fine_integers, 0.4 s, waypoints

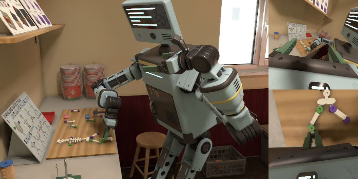R 377 -131 862, 26 -5 -97, -18 -98 1, 13. L 334 336 1354, 30 -94 -16, -90 -33 27, 110. Base. Camera 868 1186 1528, -44 -86 -27, -89 46 -2
37654,-13120,86182,30732,-2792,4073,1281,33447,33616,135390,16575,-8911,11506,11000,0,0,0

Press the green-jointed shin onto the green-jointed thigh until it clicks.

38286,-12774,85182,30751,-2843,4227,35,33520,33621,135299,16590,-8897,11506,11000,15,15,0
